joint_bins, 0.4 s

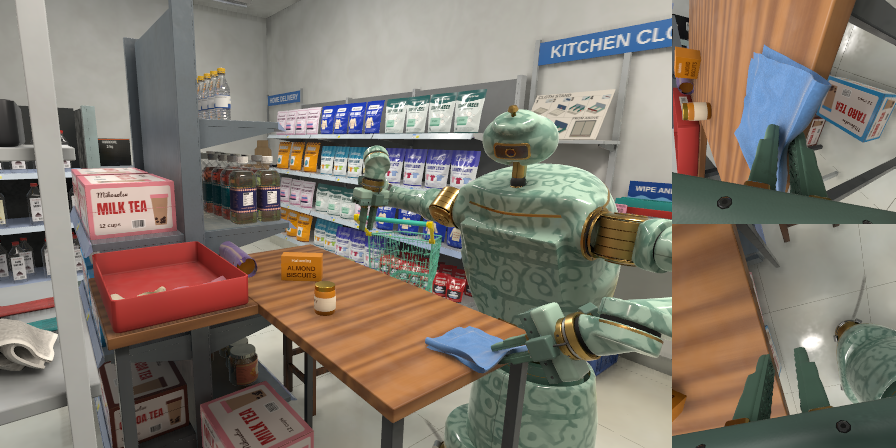R joints 158 94 -100 138 -143 161 65, 360 -396 111, 7 -11 -99, -100 -2 -7, 21. L joints 119 75 -107 110 158 -59 31, 528 225 16, 8 -83 -56, -4 56 -83, 12. Torso joints 106. Base. Camera 1130 608 374, -54 -82 -20, -84 54 2

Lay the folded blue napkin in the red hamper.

128 128 128 128 128 128 128 49 127 128 128 127 129 127 127 17 128 128 128 128
